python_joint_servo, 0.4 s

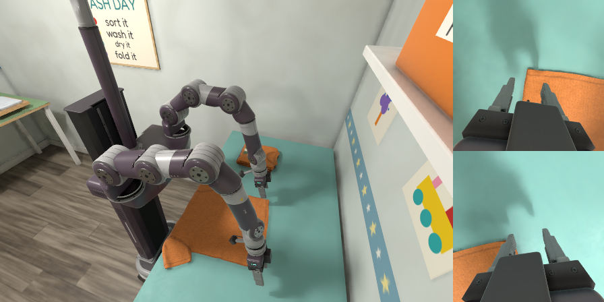R joints -2 75 -13 94 -54 14 54, 574 -216 849, 27 -19 -94, -3 -98 19, 57. L joints -4 48 30 84 -26 4 33, 518 164 850, 26 1 -97, 5 -100 0, 56. Torso joints 784. Base. Camera 552 -551 1662, -24 74 -63, 95 31 0
right.servo_j([-0.031, 1.303, -0.224, 1.644, -0.951, 0.241, 0.941])
right.gripper.move(0.057)
left.servo_j([-0.069, 0.838, 0.521, 1.460, -0.460, 0.070, 0.574])
left.gripper.move(0.056)
torso.move(0.784)
base.move(0.000, 0.000, 0.000)

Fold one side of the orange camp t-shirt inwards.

right.servo_j([-0.035, 1.367, -0.235, 1.509, -0.324, 0.438, 0.313])
